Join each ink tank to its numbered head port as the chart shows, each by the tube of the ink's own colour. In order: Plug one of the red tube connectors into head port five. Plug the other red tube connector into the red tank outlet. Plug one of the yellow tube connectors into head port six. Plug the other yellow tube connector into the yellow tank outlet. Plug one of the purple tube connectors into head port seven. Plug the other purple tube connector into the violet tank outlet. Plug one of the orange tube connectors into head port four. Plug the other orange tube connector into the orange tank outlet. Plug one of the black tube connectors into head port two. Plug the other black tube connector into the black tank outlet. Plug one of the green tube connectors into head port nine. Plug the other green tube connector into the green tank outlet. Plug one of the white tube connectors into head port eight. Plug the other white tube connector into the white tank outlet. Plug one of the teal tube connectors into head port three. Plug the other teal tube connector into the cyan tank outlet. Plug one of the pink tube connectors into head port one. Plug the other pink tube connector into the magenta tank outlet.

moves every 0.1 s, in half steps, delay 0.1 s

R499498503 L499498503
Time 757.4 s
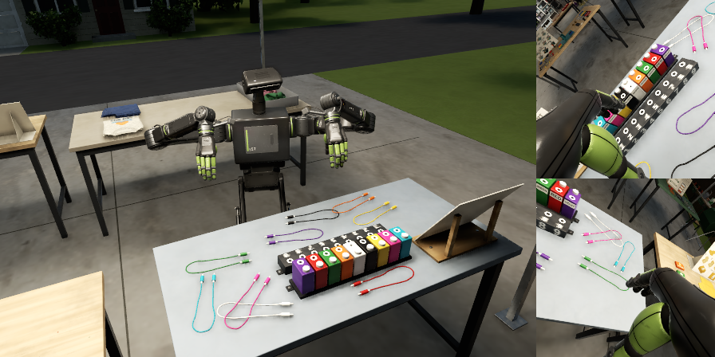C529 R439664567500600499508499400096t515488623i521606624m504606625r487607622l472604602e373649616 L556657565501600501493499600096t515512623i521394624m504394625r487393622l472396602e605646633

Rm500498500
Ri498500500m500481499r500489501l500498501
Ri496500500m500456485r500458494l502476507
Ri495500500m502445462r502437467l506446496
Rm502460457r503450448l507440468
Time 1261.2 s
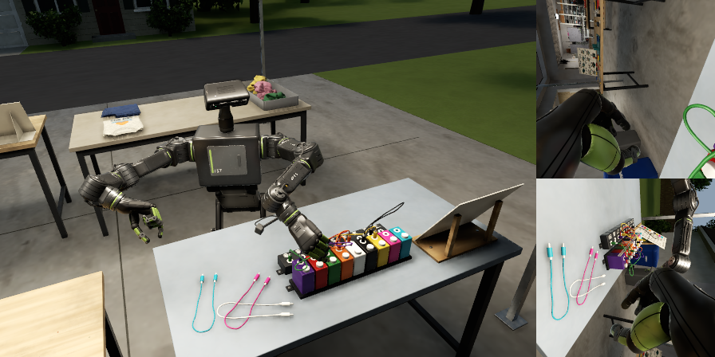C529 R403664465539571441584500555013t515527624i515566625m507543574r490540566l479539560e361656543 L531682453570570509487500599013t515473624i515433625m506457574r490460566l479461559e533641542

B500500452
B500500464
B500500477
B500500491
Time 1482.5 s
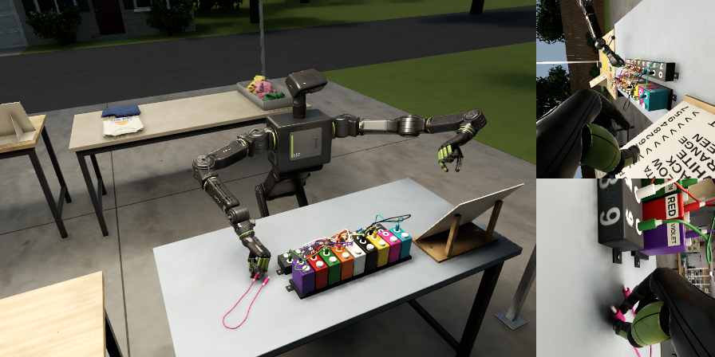C529 R481728484478583449592500461001t515534624i516557626m506544573r490540565l479539559e428667577 L669666551494571429600500492013t515473624i516434626m507456574r490460566l479461559e657655637

Rt501516495i502483494m500500497r500500497l500500497
Ri502483494m500500497r500500497
Rm500500497r500500497l500500498
Rt502515495i503485494m500500497r500500497l501501498
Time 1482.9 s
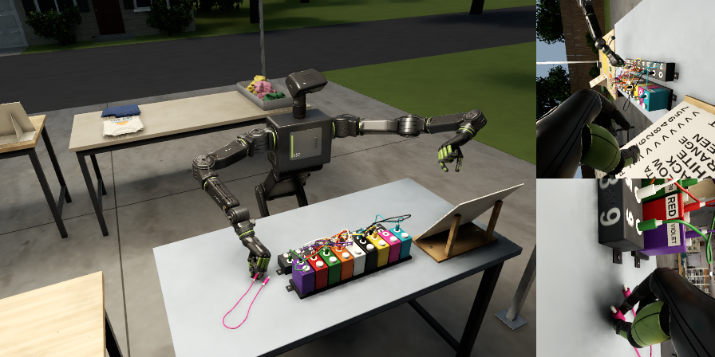C529 R481728484478583449592500461000t515535624i516556626m507544569r490540561l479540555e428667577 L669666551494571429600500492013t515473624i516434626m507456574r490460566l479461559e657655637

Rt502516494i503484493m500500497l501501498
Rm500500497r500501497l500501498
Rm500500497l500500498
Rm500501498l500501498
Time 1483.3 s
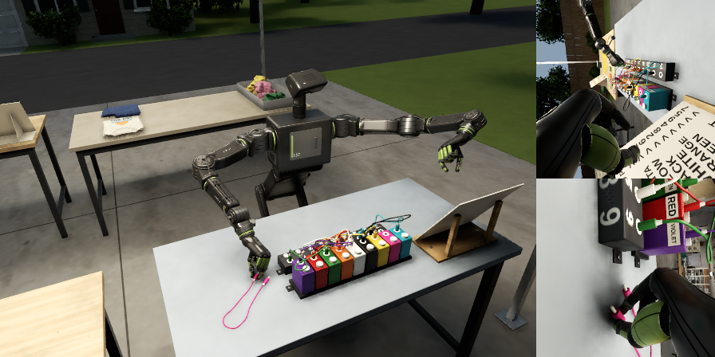C529 R481728484478583449592500461000t515535624i516556625m507544565r491541558l479541553e428667577 L669666551494571429600500492013t515473624i516434626m507456574r490460566l479461559e657655637

Rm500501498r499501499l500501499
R499496503
R499478503
R498456501t502514496i502486495r500502499l500500499
R497436503t502509498i501491497
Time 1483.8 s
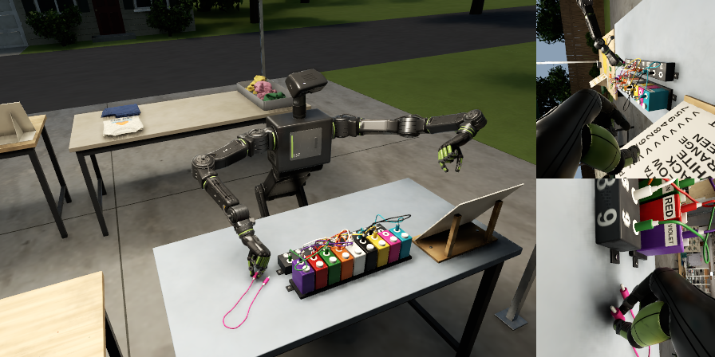C529 R481725484478583449592500461001t515535624i516556625m507545563r490541556l478542551e428667577 L669666550494571430600500492013t515473624i516434626m507456574r490460566l479461559e657655637

R492424507t502507498i501493498r500501500
R482410513500498500500m500500501l500500501
R473404519500496500500r500500501
R469400520500496500500t500509498i501491497e482472522
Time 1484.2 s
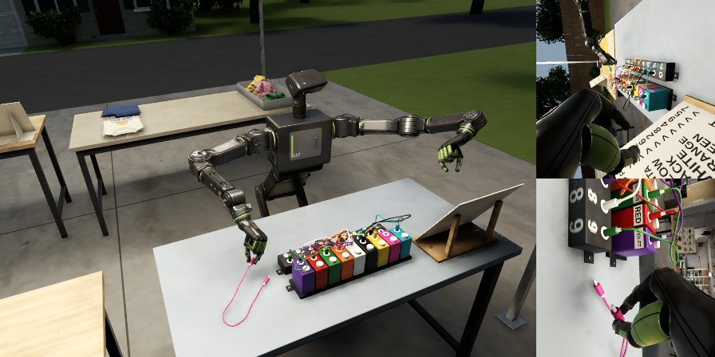C529 R478708486479583448593500462001t516534624i516557626m507545563r490543556l478542551e425663580 L669666551494571429600500492013t515473624i516434626m507456574r490460566l479461559e657655637

R469398520500496500500t501510497i502489496
R471398519500496500500t500508498i501491497m500500499
R471398519500496500500t501510497i502490497r500500499
R469400520500496500500t501512496i502488496l500500499
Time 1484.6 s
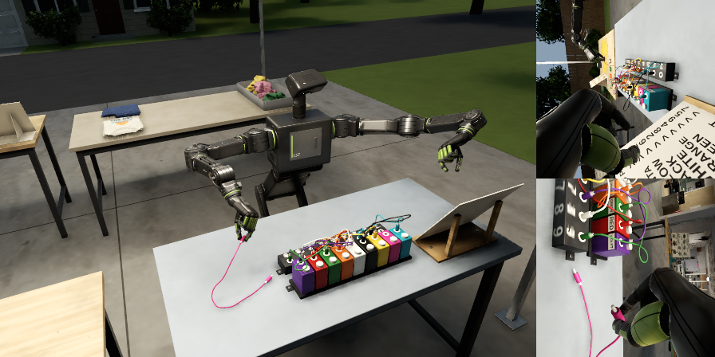C529 R471686491481583447594500465001t516534625i516556626m507545563r490543557l478542552e421658585 L669666551494571429600500492013t515473624i516434626m507456574r490460566l479461559e657655637

R470400522501496502500t501510497i502490497
R476400526501496502500t501512497i502488496
R482400530500494500500t501513496i502486495
R489402538500492500500t501515495i502485494e503472503
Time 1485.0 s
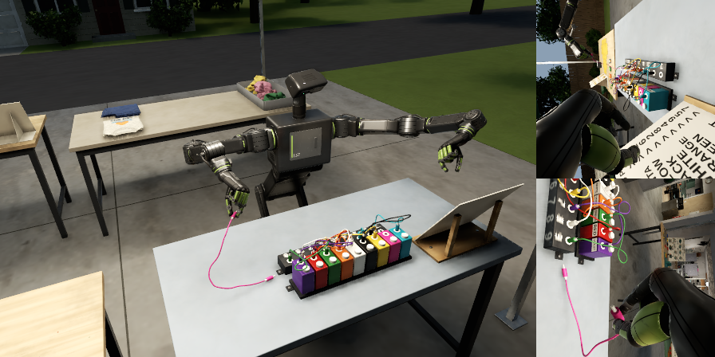C529 R466665496483583446595500469001t516534625i516556626m507545563r490543556l478542551e420655587 L669666551494571429600500492013t515473624i516434626m507456574r490460566l479461559e657655637

R496406546500492500500t501516494i503484493
R505408558500490500500t501514495i503486494
R511414564503490501500t500509497i501491497
R518418564503490501500t501511497i501490497
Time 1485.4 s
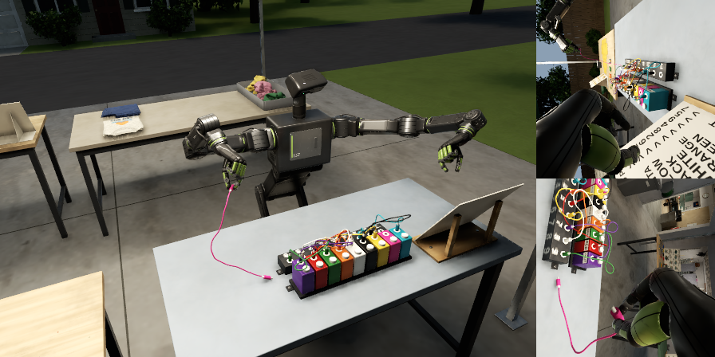C529 R466643509487583445597500477001t516534624i517556626m507545563r490543556l478542551e421648588 L669666551494571429600500492013t515473624i516434626m507456574r490460566l479461559e657655637

R521418567500488500500t501513496i501488496
R521420567500488500500t501514496i502486495
R522420569500488500500t501515495i502484494e513460501
R524422568500486500500t501514495i502486494
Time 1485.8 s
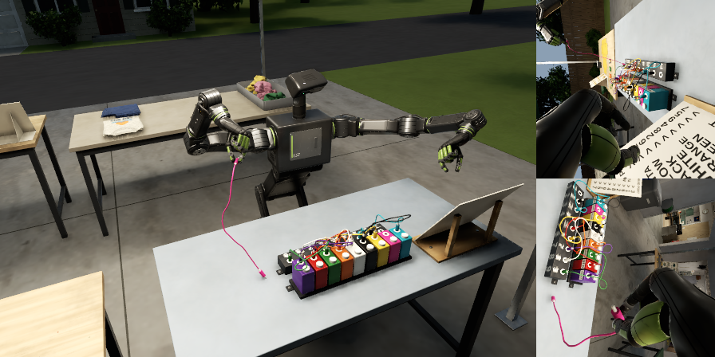C529 R471626523492583444599500486001t516535624i516556626m507545563r490543556l478542551e423641588 L669666551494571430600500492013t515473624i516434625m507456574r490460566l479461559e657655636

R528426569502486499500t501509497i502491497
R541434568502484499500t500508497
R555444567500480500500t500508498i501493498m500500501r500500501l501500501
R569462564500476500500
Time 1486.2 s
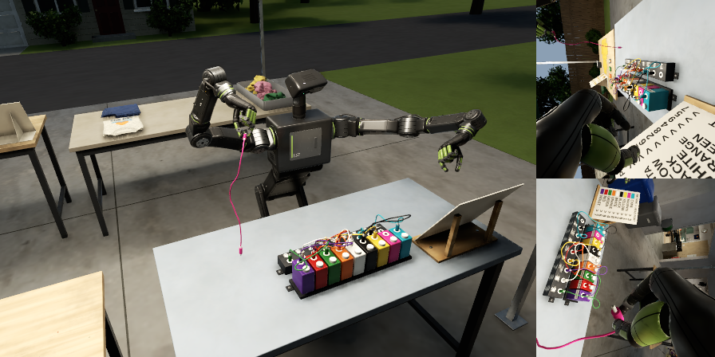C529 R478613536499583444600500497001t516534624i517556626m507545563r490543556l478542551e426634587 L669666551494571429600500492013t515473624i516434625m507456574r490460566l479461559e657655636

R578478560500476500500i501492497e521474494
R587490555500474500500t501507498e522478492
R589496550500474500500t501509497i502490496e527482486
R589500548502472499500t501511496i502489496e530484482
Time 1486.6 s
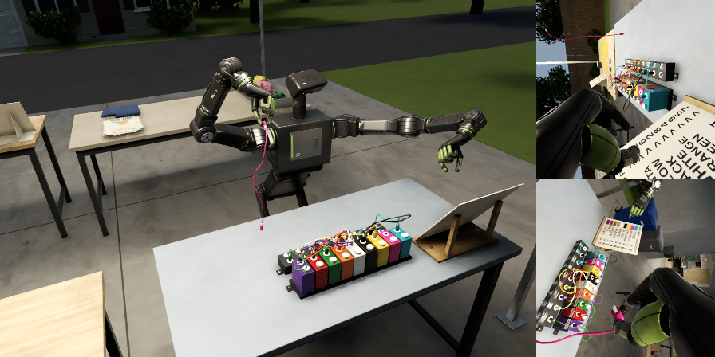C529 R496609549509582444599501516001t516534625i516556626m507545564r490543557l478542552e432629586 L669666551494571429600500492013t515473624i516434626m507456574r490460566l479461559e657655636

R589500548501472497500t501513496i502488496m500500499r499500499e532484482
R589498548499474498500t501514495i502486495l500500499e537482480
R589498550499474498500t501515495i502485494e542480480
R589500550499474498500t501514496i502486495e546480480
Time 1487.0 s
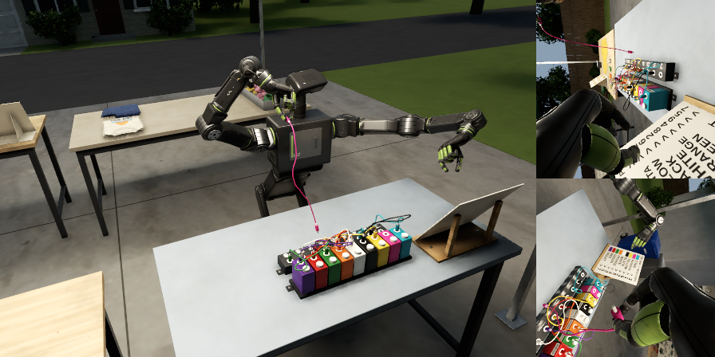C529 R517609559520582447594501535001t516535624i516556626m507545563r490543556l478542551e439624582 L669666551494571430600500492013t515473624i516434625m507456574r490460566l479461559e657655636

R589500548499474498500t501512497i502488496e551480481
R589500548500472500500t501511497i502490497e557480481
R586498547502472499500t501509497i501491497e561480481
R586498547501474497500t501507498i501492498e564482482
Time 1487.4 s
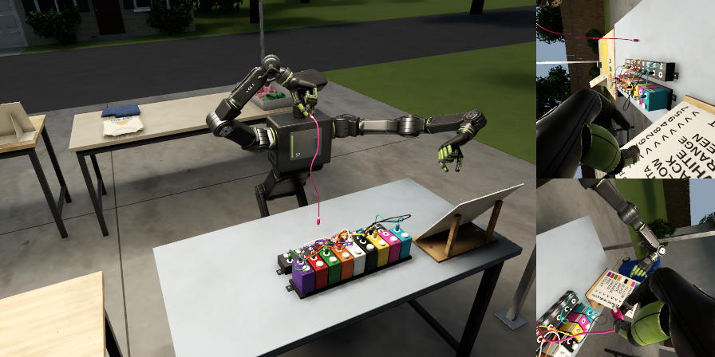C529 R538609569530583452584501554001t516535625i516556626m507545563r489543556l478542551e450620578 L669666551494571429600500492013t515473624i516434625m507456574r490460566l479461559e657655637

R589498548499474498500i501492497m500500501l501500501e569484485
R589500548499474498500r500500501e574484487
R589500548499474498500e577486490
R589498548499472498500e581488493
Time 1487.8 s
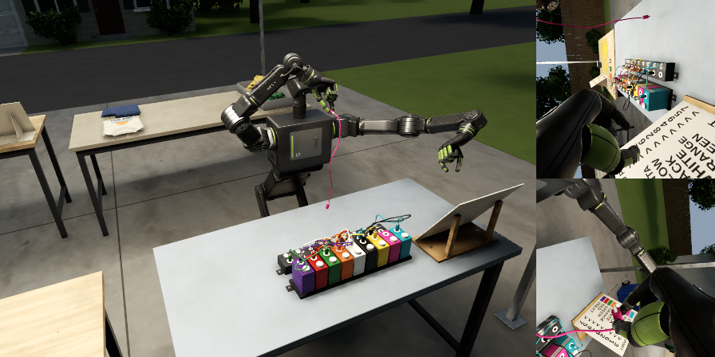C529 R558609579539582459572500569001t516534625i516556626m507545564r490543557l478542552e466615575 L669666551494571429600500492013t515473624i516434625m507456574r490460566l479461559e657655637

R589498548499472498500e585490498
R586500547499474498500t500509497e589492503
R586500547499474498500t500508498e591496508
R578498543501476497500e586498512
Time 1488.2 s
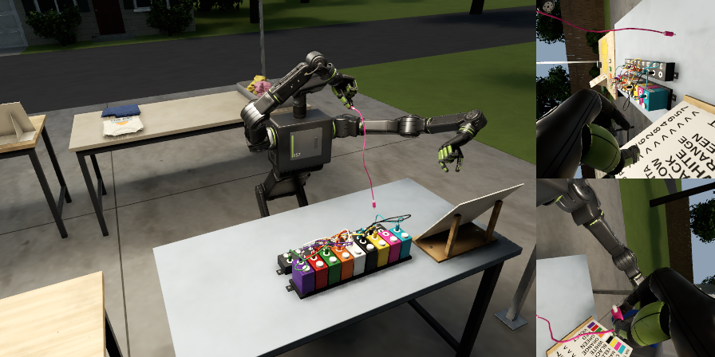C529 R578609590547582467557501582001t516534624i516556626m507545564r490543557l478542552e484613574 L669666551494571429600500492013t515473624i516434625m507456574r490460566l479461559e657655637

R565498537501480497500e573500513
R536498521499488498500t501510497i502490497
Rt501509497i502492497r500500499
R494498500t500508498i501493498
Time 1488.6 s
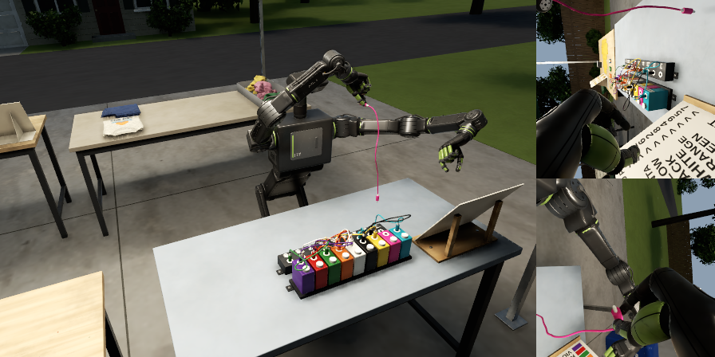C529 R591609596551582473546500589001t516534625i516556626m507545564r490543557l478542552e499612577 L669666551494571429600500492013t515473624i516434626m507456574r490460566l479461559e657655637

hold
hold
Ri501492497r500500501
hold
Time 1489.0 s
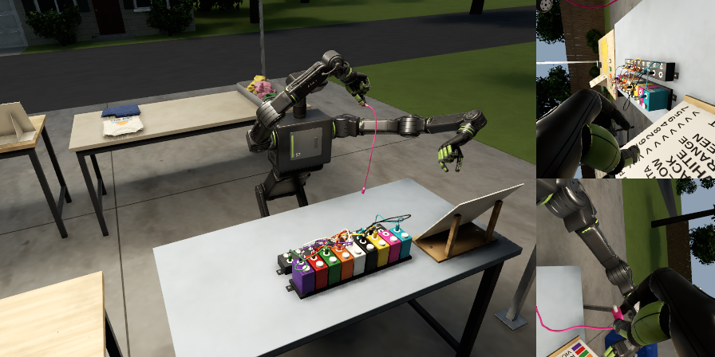C529 R590609596551582473546500589001t516535625i516557626m507545564r490543557l478542552e499612577 L669666551494571429600500492013t515473624i516434625m507456574r490460566l479461559e657655637

R494498502
hold
R494498502
hold
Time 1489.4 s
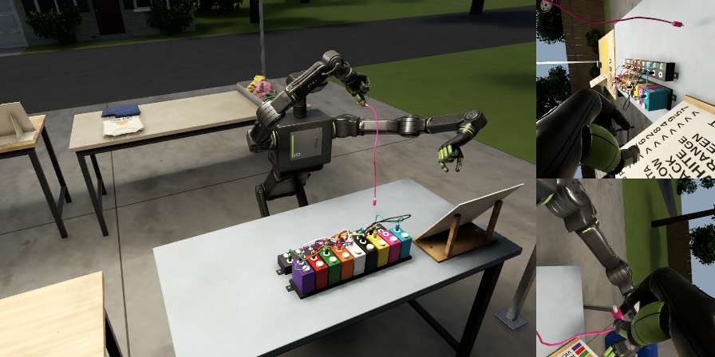C529 R590609596551582473546500589001t516535625i516556626m507545564r490542557l478542552e499612577 L669666551494571429600500492013t515473624i516434625m507456574r490460566l479461559e657655637

hold
hold
hold
hold
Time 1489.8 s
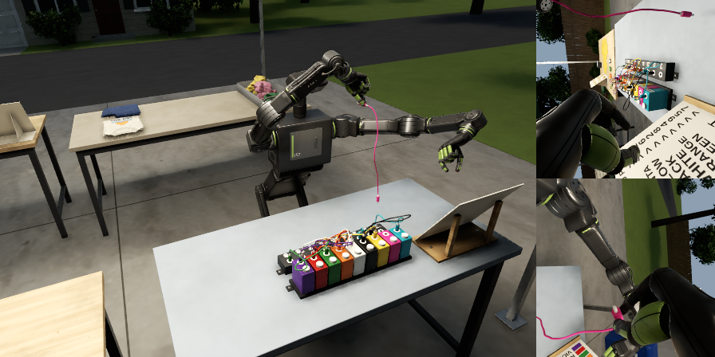C529 R590609596551582473546500589001t516535625i516556626m507545564r490542557l478542552e499612577 L669666551494571429600500492013t515473624i516434626m507456574r490460566l479461559e657655637

hold
hold
hold
hold
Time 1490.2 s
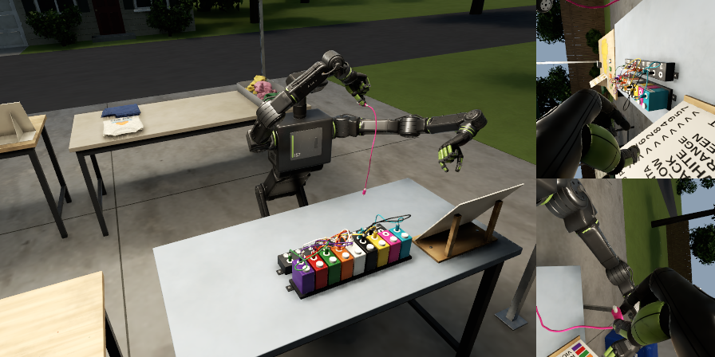C529 R590609596551582473546500589001t516535625i516556626m507545564r490542557l478542552e499612577 L669666551494571429600500492013t515473624i516434625m507456574r490460566l479461559e657655637

hold
hold
hold
hold
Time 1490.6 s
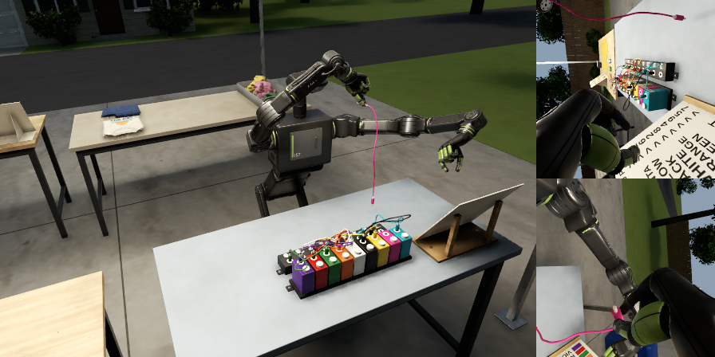C529 R590609596551582473546500589001t516535625i516556626m507545564r490543557l478542552e499612577 L669666551494571429600500492013t515473624i516434626m507456574r490460566l479461559e657655637

hold
hold
hold
hold
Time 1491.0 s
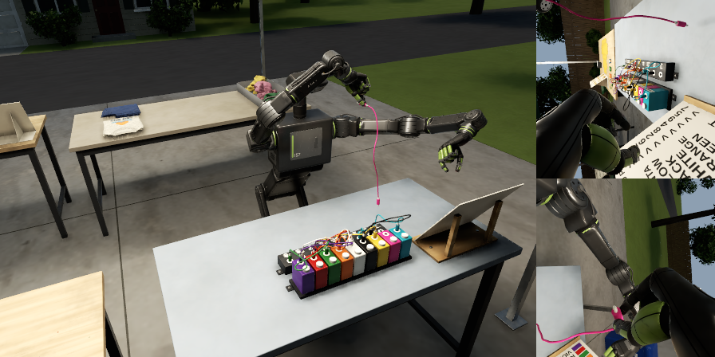C529 R590609596551582473546500589001t516535625i516556626m507545564r490542557l478542552e499612577 L669666551494571429600500492013t515473624i516434626m507456574r490460566l479461559e657655637

hold
hold
hold
hold
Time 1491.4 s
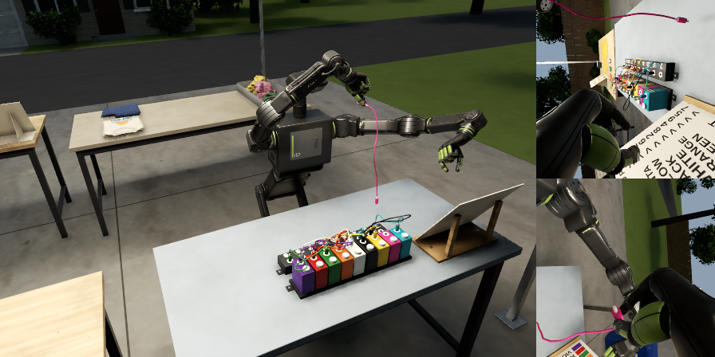C529 R590609596551582473546500589001t516535625i516556626m507545564r490542557l478542552e499612577 L669666551494571429600500492013t515473624i516434626m507456574r490460566l479461559e657655637

hold
hold
hold
hold
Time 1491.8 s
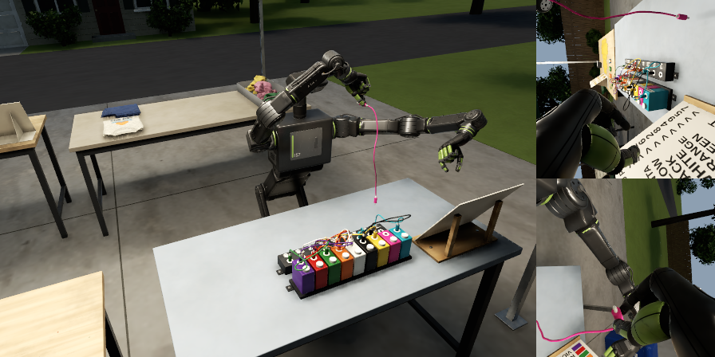C529 R590609596551582473546500589001t516535625i516556626m507545564r490542557l478542552e499612577 L669666551494571429600500492013t515473624i516434626m507456574r490460566l479461559e657655637

hold
hold
hold
hold
